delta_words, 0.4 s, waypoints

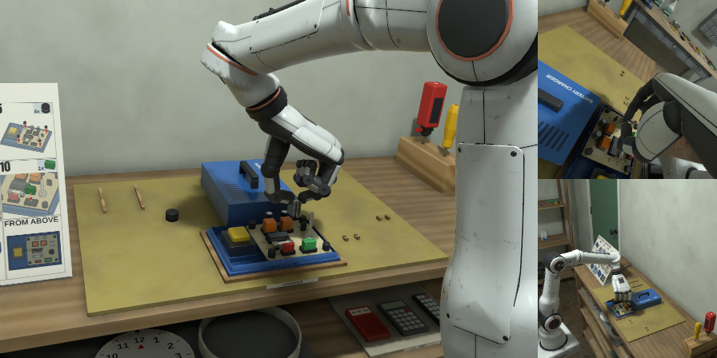R 85 404 808, -1 100 -2, 95 1 32, 0, tips 24 51 155, 27 81 157, 9 63 90, -14 61 80, -32 60 73. Base. Camera 1310, 4 41 91, 100 -9 0

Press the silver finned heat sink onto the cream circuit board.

R right 24 down 13 away 12 ccw 1 open 1t501510496i501491495m500500500r500500500l500500500
